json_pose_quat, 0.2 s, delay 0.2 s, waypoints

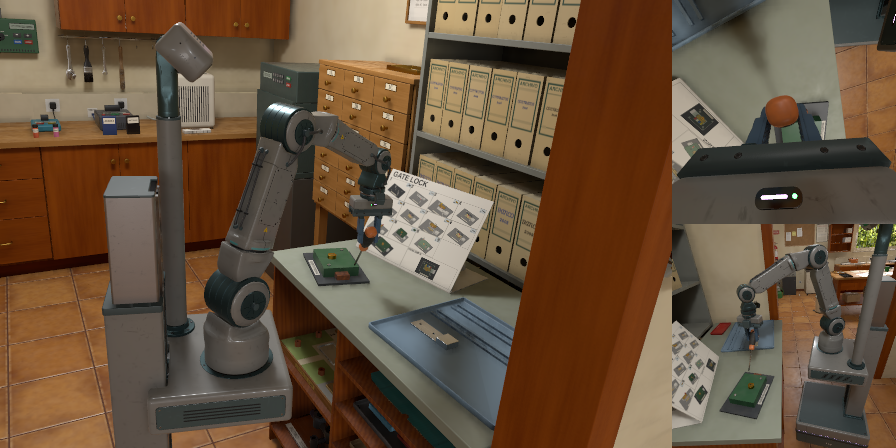R 441 266 177, 0 0 -100, -100 -2 0, 33. Base. Camera -33 -1119 750, 25 91 -35, 97 -24 7
{"arm": {"position": [0.441, 0.266, 0.177], "rotation": [0.002, -0.713, 0.701, 0.001], "gripper": 0.033}, "base": [0.000, 0.000, 0.000]}

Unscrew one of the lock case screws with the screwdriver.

{"arm": {"position": [0.442, 0.289, 0.164], "rotation": [0.002, -0.716, 0.698, 0.000], "gripper": 0.029}, "base": [0.000, 0.000, -0.001]}
